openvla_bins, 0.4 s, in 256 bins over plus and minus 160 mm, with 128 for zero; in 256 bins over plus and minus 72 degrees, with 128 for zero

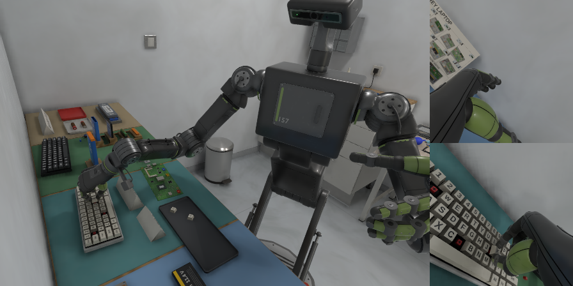R -399 179 855, -26 67 69, -89 12 -45, 2, tips 14 34 125, 16 59 126, 6 44 68, -10 41 60, -21 40 55. L 213 56 361, -97 -2 24, 21 -56 80, 96, tips 15 12 123, 21 -106 124, 4 -106 125, -13 -107 122, -28 -104 102. Base. Camera 633, 8 -88 -46

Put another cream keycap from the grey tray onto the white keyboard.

128 130 129 128 128 128 1 128 128 128 128 129 128 128 128 128 128 128 128 128 128 128 128 128 128 128 128 128 255 128 128 128 128 128 128 128 128 128 128 128 128 128 128 128 128 128 128
